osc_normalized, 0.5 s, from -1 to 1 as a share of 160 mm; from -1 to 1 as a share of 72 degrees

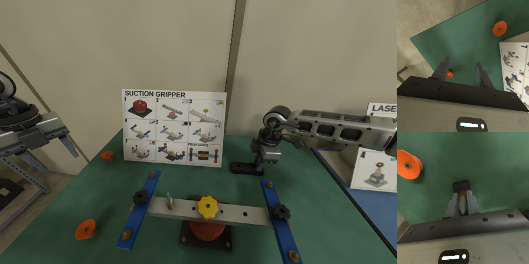R 473 -189 43, 0 0 -100, -100 -2 0, 19. L 330 411 172, 0 0 -100, 82 -57 0, 57. Base. Head 5 38. Camera 126 8 453, 79 7 -61, 9 -100 0

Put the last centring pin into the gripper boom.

[-0.090, 0.144, 0.409, 0.007, -0.006, 0.000, 0.84, 0.000, 0.000, 0.000, 0.000, 0.000, 0.000, -0.04, 0.000, 0.000, 0.000, 0.000, 0.000]
